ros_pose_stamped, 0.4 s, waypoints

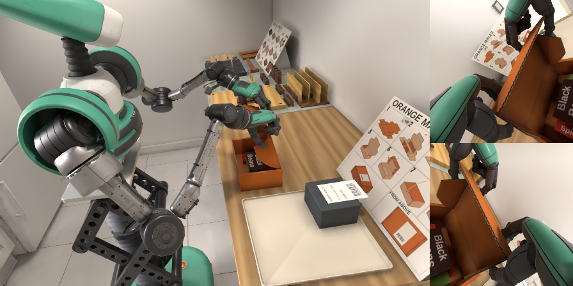R 502 -20 1068, 36 4 -93, 75 58 32, 46, tips 13 16 124, 24 76 126, 6 77 125, -10 40 66, -21 39 60. L 510 153 1068, 35 -6 -93, -70 65 -30, 46, tips 13 -16 124, 24 -76 125, 6 -76 126, -10 -40 67, -22 -39 60. Base. Camera 321 -757 1549, 1 84 -54, 99 -9 -12
right_pose: {position: {x: 0.5019, y: -0.0203, z: 1.0676}, orientation: {x: 0.445, y: 0.876, z: 0.101, w: 0.154}}
right_gripper: {position: 0.0457}
right_thumb: {thumb_x: 0.0127, thumb_y: 0.0156, thumb_z: 0.1244}
right_index: {index_x: 0.0236, index_y: 0.0760, index_z: 0.1257}
right_middle: {middle_x: 0.0063, middle_y: 0.0766, middle_z: 0.1253}
right_ring: {ring_x: -0.0095, ring_y: 0.0405, ring_z: 0.0665}
right_little: {little_x: -0.0214, little_y: 0.0392, little_z: 0.0596}
left_pose: {position: {x: 0.5104, y: 0.1535, z: 1.0679}, orientation: {x: -0.407, y: 0.895, z: -0.102, w: 0.151}}
left_gripper: {position: 0.0458}
left_thumb: {thumb_x: 0.0130, thumb_y: -0.0155, thumb_z: 0.1243}
left_index: {index_x: 0.0240, index_y: -0.0763, index_z: 0.1254}
left_middle: {middle_x: 0.0062, middle_y: -0.0765, middle_z: 0.1257}
left_ring: {ring_x: -0.0097, ring_y: -0.0401, ring_z: 0.0666}
left_little: {little_x: -0.0215, little_y: -0.0392, little_z: 0.0600}
base: {forward: 0.0000, left: 0.0000, turn_left: 0.000}

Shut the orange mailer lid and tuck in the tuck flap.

right_pose: {position: {x: 0.4865, y: -0.0202, z: 1.0542}, orientation: {x: 0.435, y: 0.861, z: 0.136, w: 0.228}}
right_gripper: {position: 0.0434}
right_thumb: {thumb_x: 0.0170, thumb_y: 0.0186, thumb_z: 0.1247}
right_index: {index_x: 0.0237, index_y: 0.0756, index_z: 0.1258}
right_middle: {middle_x: 0.0064, middle_y: 0.0763, middle_z: 0.1253}
right_ring: {ring_x: -0.0095, ring_y: 0.0405, ring_z: 0.0666}
right_little: {little_x: -0.0211, little_y: 0.0392, little_z: 0.0591}
left_pose: {position: {x: 0.4947, y: 0.1534, z: 1.0554}, orientation: {x: -0.398, y: 0.880, z: -0.139, w: 0.221}}
left_gripper: {position: 0.0430}
left_thumb: {thumb_x: 0.0171, thumb_y: -0.0186, thumb_z: 0.1243}
left_middle: {middle_x: 0.0061, middle_y: -0.0765, middle_z: 0.1256}
left_ring: {ring_x: -0.0098, ring_y: -0.0402, ring_z: 0.0674}
left_little: {little_x: -0.0213, little_y: -0.0391, little_z: 0.0591}
base: {forward: 0.0000, left: -0.0003, turn_left: 0.000}
